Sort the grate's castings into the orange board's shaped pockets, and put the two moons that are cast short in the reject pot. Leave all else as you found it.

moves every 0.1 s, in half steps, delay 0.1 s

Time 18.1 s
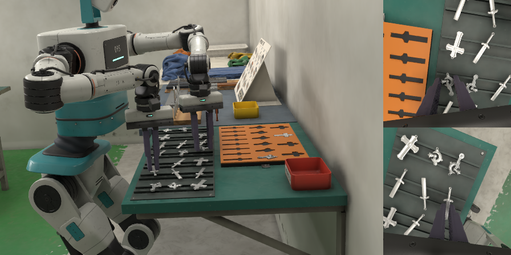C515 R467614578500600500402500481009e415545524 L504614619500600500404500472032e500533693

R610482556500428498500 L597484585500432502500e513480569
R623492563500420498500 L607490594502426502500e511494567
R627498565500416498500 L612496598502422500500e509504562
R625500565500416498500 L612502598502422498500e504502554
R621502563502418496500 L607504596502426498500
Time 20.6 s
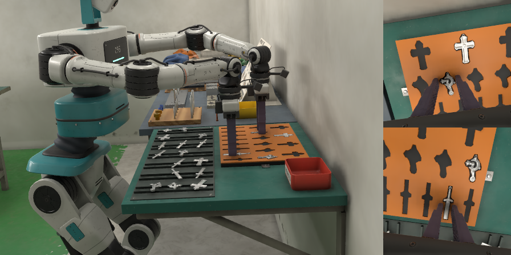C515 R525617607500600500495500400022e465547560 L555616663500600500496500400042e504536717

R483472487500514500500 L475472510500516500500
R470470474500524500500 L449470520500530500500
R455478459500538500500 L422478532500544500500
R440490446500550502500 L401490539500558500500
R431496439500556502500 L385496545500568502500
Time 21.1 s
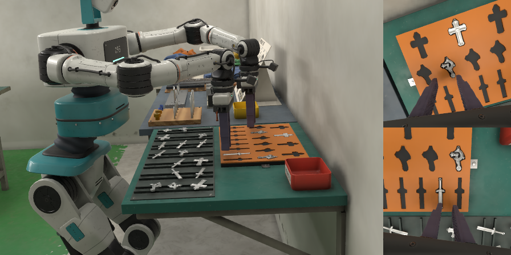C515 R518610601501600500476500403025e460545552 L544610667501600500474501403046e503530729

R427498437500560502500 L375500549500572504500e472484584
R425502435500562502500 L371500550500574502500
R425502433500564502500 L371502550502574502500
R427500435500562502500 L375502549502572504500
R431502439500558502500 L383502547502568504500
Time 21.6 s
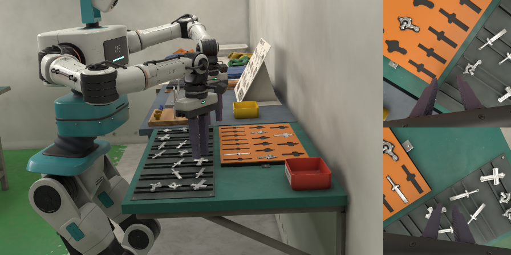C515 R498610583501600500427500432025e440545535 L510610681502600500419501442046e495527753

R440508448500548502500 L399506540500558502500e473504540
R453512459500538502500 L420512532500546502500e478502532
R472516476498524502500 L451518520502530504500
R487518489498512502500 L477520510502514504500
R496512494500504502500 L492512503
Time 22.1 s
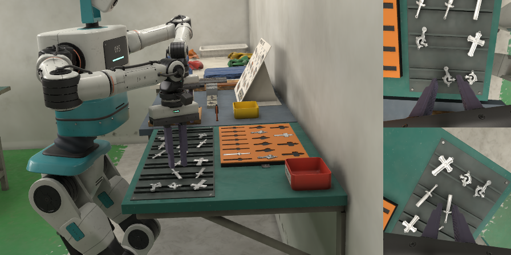C515 R483612571501600500405500468025e423545526 L486612690501600500401501487046e488528764

hold
R500500500 L498500500500500500500
hold
hold
R502508500 L502508502
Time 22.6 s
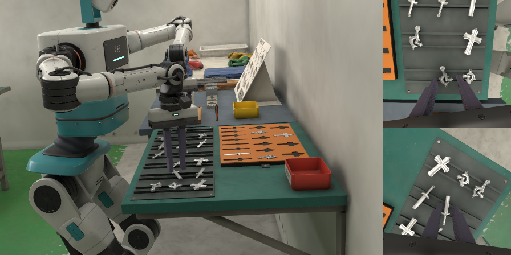C515 R483613570500600500405500469025e422546526 L485613691500600500401500489046e489529764

R502518500 L502518502
R500520502 L502520502
R500514502 L500514500
R502508500500498498500 L500508500
R500504500500498498476 L500504500500500500481
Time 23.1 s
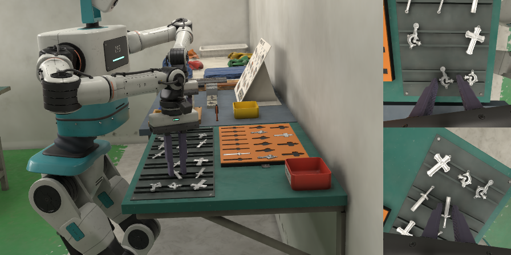C515 R483617570499600500405499469025e422547527 L485617691500600500401500489046e489531763

R500502500500500500500 L500502500
hold
hold
hold
hold
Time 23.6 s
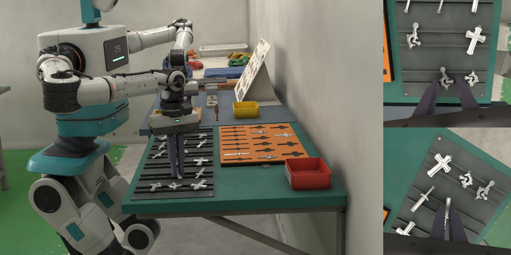C515 R483618570500600500405500469009e422547526 L485618691500600500401500489032e489531763

R500498500 L500498500
R500490500 L502490500500502500493
R502480502500504500500 L506480496500504500500
R511472507500516500500 L519472487500514500500
R523470512500530500500 L538470475500528500500
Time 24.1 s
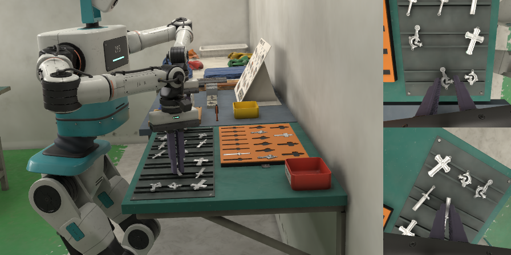C515 R484615571500600500404500471009e422546526 L486615690500600500400500492032e489530763

R538476521500550500500 L561476461500544500500
R548482529500564500500e552492520 L581484450500556500500
R557492532500574500500 L594492439500566500500
R561498536500582500500 L603498434498574500500
R563500537500586500500 L607500432498578498500e532508421
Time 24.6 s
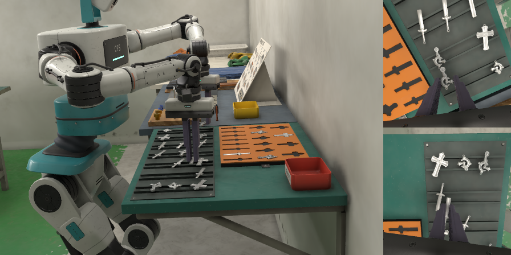C515 R496610578500600500404500528009e435545531 L507610677499600501409499542032e496527751

R565500537500588498500 L609500430498580498500e528506418
R565500537500588498500 L611500430498580496500
R565500537500588498500e556496546 L609500432498578496500
R561500536500584498500 L603502434500574496500
R557500532500576498500 L598504439500568496500
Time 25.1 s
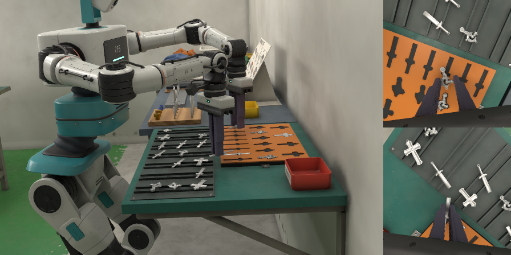C515 R514610588499600500458500591009e452546543 L537609657498600500463499593032e503531727

R546514527500564498500 L583516450500558496500
R536526521500548498500 L563526461500544496500
R521528512500530498500 L538528477500526496500
R508520505500514500500 L519522491500514496500
R502510502 L508512499
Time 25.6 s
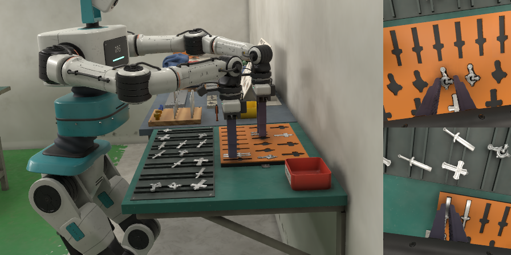C515 R524615594500600500503500600009e461549553 L553615646499600500504500600032e503539701

hold
hold
hold
R500504500 L502504500500498500500
R502508500 L502506500
L500506500500498500500
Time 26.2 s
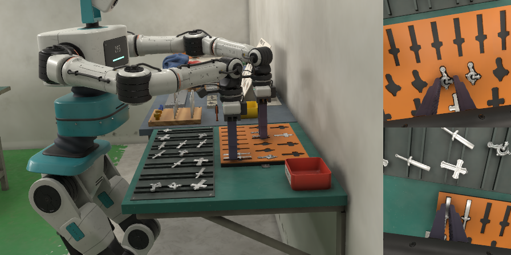C515 R524616594500600500504500600009e461550554 L554616646501600500504500600032e502540701

R500502500500500500513 L500504500500498500510
hold
hold
hold
L500500500
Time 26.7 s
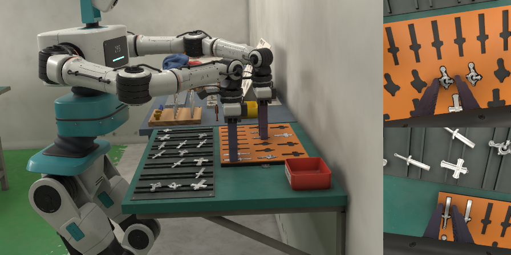C515 R524617594500600500504500600021e461550554 L554617646500600500503500600042e502540700

R498492500 L498490500
R492480497500496500535 L490480499500496500504
R471470488502480496500 L464472497500484500500
R446470480502462494500 L433470495500470500500
R422478470502446494500e435486431 L403478493500456500500
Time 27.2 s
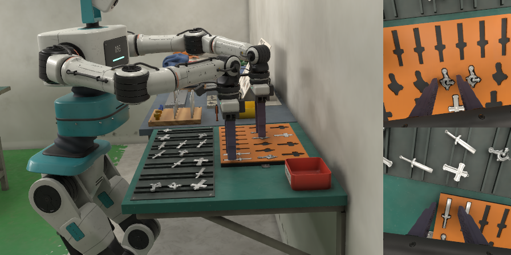C515 R521613593501600500497500600056e458549551 L550613646501600500498500600046e503537704

R405488465502434494500e416486424 L383488491500444502500
R393496462504426494500 L371496490500438502500e499472538
R387498460506422494500 L365498488500436502500e498472522
R389500462506424494500 L367500488500438504500e497476510
R397500466506428496500 L375502489498444504500
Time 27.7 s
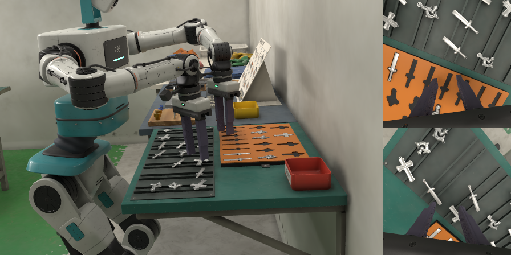C515 R495609583508600505438501579056e433546531 L518610643501600500448500586046e504529716

R422500474506444500500 L403502491498456502500
R449500484504464500500 L437500495500470502500
R473502492502482502500 L468500496500484504500
hold
hold
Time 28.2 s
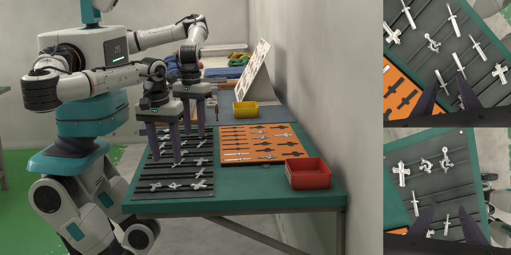C515 R476609577507599513410501544056e411545524 L496610642500600500421500562046e503526715

hold
R500500500500500500500
B501500509
B503500525
L500500502 B505500542
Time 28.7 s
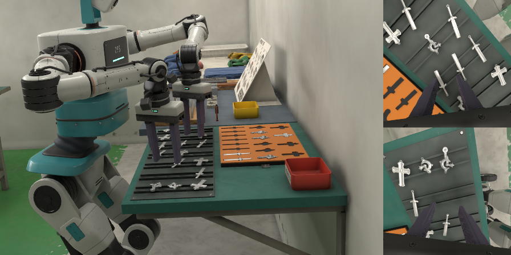C515 R477609578506599513410500543056e413545524 L496610642500600500421500561046e503526716

R502500502 B507500554
L500500502 B508501558
B508501555
B506500546
B504500531
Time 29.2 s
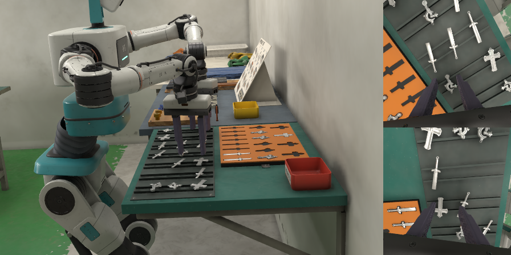C515 R496609594503599514403500525056e444545529 L502610661500600500410500544046e494526735

L500500498 B502500512
R498500498 L500500498
hold
hold
hold
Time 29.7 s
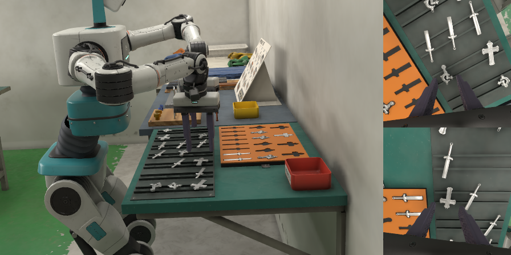C515 R500609599503599514402500519056e452545531 L503610666500600500408500539046e491526739

hold
hold
R500510500 L500508500
R500520500 L500518500
R500524500 L500526500
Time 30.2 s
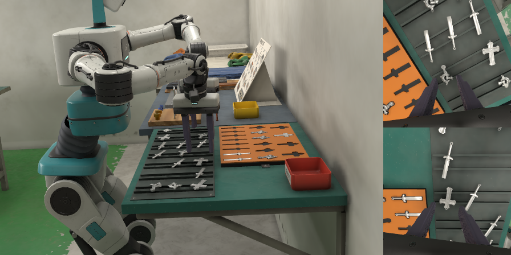C515 R500611599503599514402500519056e452545531 L503611666500600500408500539046e491527739

R500526502 L498526502
R500524502 L498522502
R500518500 L500518500
R500512500 L502512500
R500506500500500500460 L500506500500500500481
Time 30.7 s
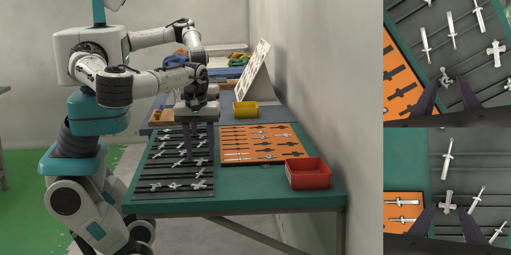C515 R500617599503599514402500519056e452547531 L502617666499600500408500539046e492530738

R500502500500500500460 L500502500
R500500500500500498460
hold
R500500500500500500460
R500500500500500502490
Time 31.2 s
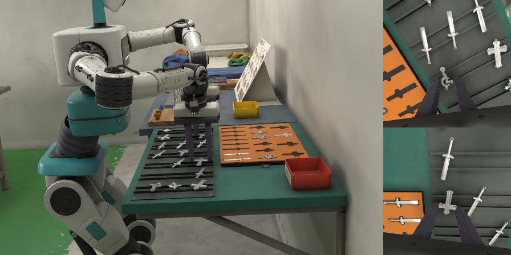C515 R500617599503599514402501519043e452547531 L503618666500600500408500539032e492530738

R500498500500500500490 L500498500500500500493
R502490500500502500490 L502490500
R506480502500504500500 L504480502500504500500
R527472510500514500500 L519472507500514500500
R554470520500528500500 L539468509500524500500
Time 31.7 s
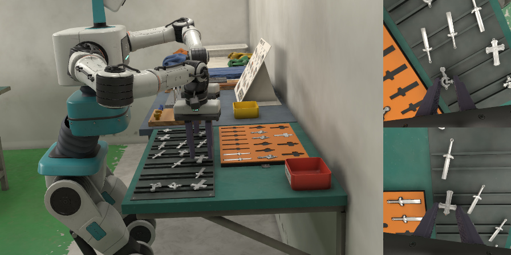C515 R502614600503599514403500522043e452546531 L503615667500600500409500542032e492529739

R584474528498546500500 L559476516500538500500
R609482536498558500500 L576484520502550500500
R624490543500566498500e587500566 L588492524500556498500
R630496545500572498500e586498578 L592498523500562498500
R634500544500574498500e583502590 L594500525500564498500
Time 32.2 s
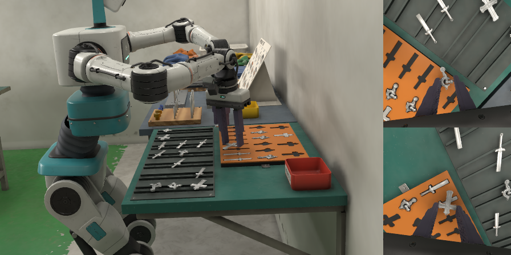C515 R529609609509599510426500568043e471547544 L523610672499600500436500576032e491530739

R634502544500574496500e578498601 L594500525500564498500
R625500541500570496500 L590500523500560498500
R617500537500564496500 L582502522502554498500
R603512532500556496500 L572512519502548498500
R586524528498548496500 L561524516500542498500
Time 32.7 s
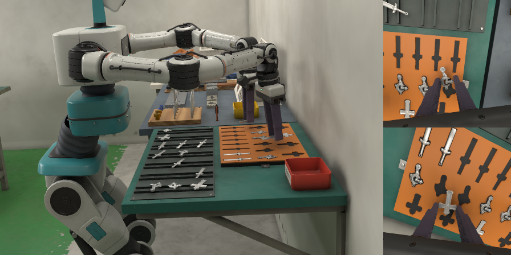C515 R563610620512599502484499599043e492547573 L548610678499600500486500599032e493535731

R559526518498532496500 L541528509500528496500
R531522508500514496500 L520524505500514496500
R512514501500506496500 L508512499502506498500
hold
hold
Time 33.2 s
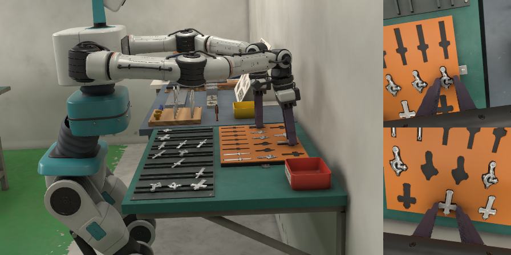C515 R574615624514599499505500600043e497548592 L555615680500600500505500600032e494540723

hold
R502504500 L500504500
R502508500 L502508500498500500500
hold
R500504500500498500510 L500502500500498500510
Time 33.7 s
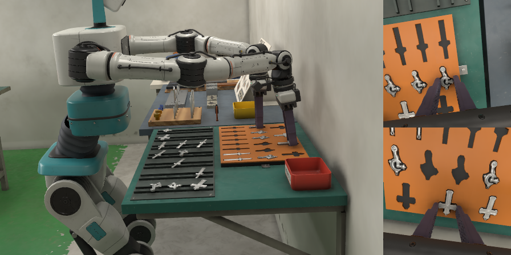C515 R574616624514599499505500600043e497548592 L555617680500600500505500600032e494540723

hold
L500502500500500500500
hold
hold
hold
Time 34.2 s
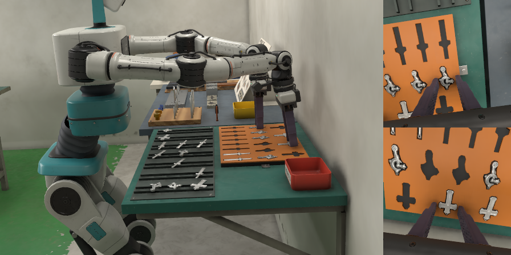C515 R574616624514599499504500600053e497548592 L555617680500600500504500600042e494541723

R500500502 L500500500
R500492500500502500500 L498492500
R496480496500504500471 L494480498500498500482
R479470484500514500500 L475470490500488500500
R458470471500528502500e489484435 L452470479500476500500
R434478455502546504500 L425478467500464500500
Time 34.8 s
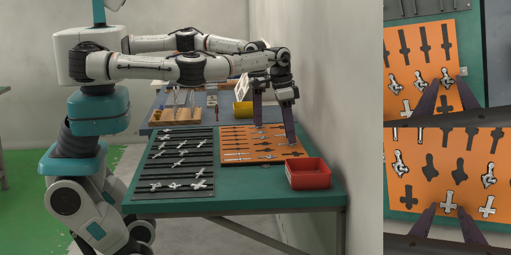C515 R572613622514599498509500600049e496547588 L553613679500600500500500600042e494538726

R413488440502560506500 L399488459498454502500
R396498427503572508500 L380496453498444502500e493472535
R386500422505578508500 L370500449500438502500
R382500421505582508500 L364500446500436502500
R380502419505584508500 L363500444498436502500
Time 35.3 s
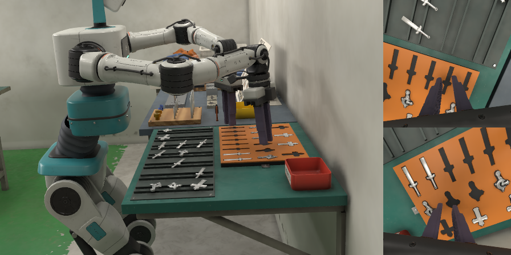C515 R548609606508600494563499578024e486547560 L524610668501600500455500589024e492530735

R380502421506584506500e413502408 L363500444498436502500
R382502423506582506500e403490413 L363500444500436504500
R388502426506578506500 L368502446500438504500
R397502433506572504500 L378502451498442502500
R414506444504560502500 L401506459498452502500
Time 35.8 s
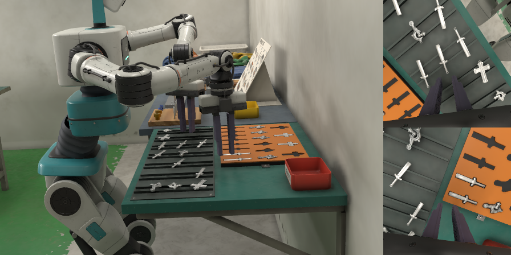C515 R515610585501600497599499511024e460547535 L487610653501600500412501547024e493525726

R433512457504546502500 L424512470500464502500e498492450
R460516473502530504500 L454516481500478502500
R481518487500514502500 L479518490500490502500
R494512496500504502500 L494512496
R498504498 L500504498498500500500
